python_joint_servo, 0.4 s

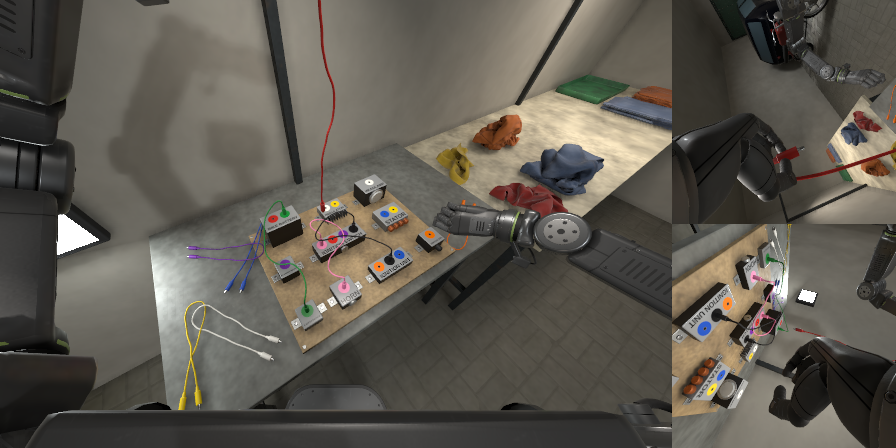R joints 3 81 -16 121 118 -23 -117, 490 -262 218, 86 13 -50, -15 99 0, 7, tips 14 26 91, 15 53 92, 5 36 63, -8 34 56, -18 33 50. L joints 97 34 -44 97 109 -62 -75, 486 13 619, 74 -56 -36, 58 81 -7, 0, tips 14 -30 89, 15 -48 91, 6 -38 53, -9 -36 47, -18 -35 42. Torso joints 819. Base. Head 0 50. Camera 130 -1 620, 64 0 -77, 0 -100 0
right.servo_j([0.045, 1.419, -0.281, 2.108, 2.055, -0.397, -2.050])
right.gripper.move(0.007)
right.move_thumb(0.014, 0.026, 0.091)
right.move_index(0.015, 0.053, 0.092)
right.move_middle(0.005, 0.036, 0.063)
right.move_ring(-0.008, 0.034, 0.056)
right.move_little(-0.018, 0.033, 0.050)
left.servo_j([1.692, 0.586, -0.769, 1.695, 1.901, -1.083, -1.313])
left.gripper.move(0.000)
left.move_thumb(0.014, -0.030, 0.089)
left.move_index(0.015, -0.048, 0.091)
left.move_middle(0.006, -0.038, 0.053)
left.move_ring(-0.009, -0.036, 0.047)
left.move_little(-0.018, -0.035, 0.042)
torso.move(0.819)
base.move(0.000, 0.000, 0.000)
head.move(0.001, 0.873)

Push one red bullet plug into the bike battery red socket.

right.move_index(0.014, 0.053, 0.091)
right.move_middle(0.004, 0.036, 0.062)
left.move_thumb(0.016, -0.045, 0.081)
left.move_index(0.018, -0.034, 0.082)
left.move_ring(-0.009, -0.035, 0.047)
left.move_little(-0.018, -0.034, 0.043)
base.move(0.000, 0.000, -0.001)
head.move(-0.002, 0.874)
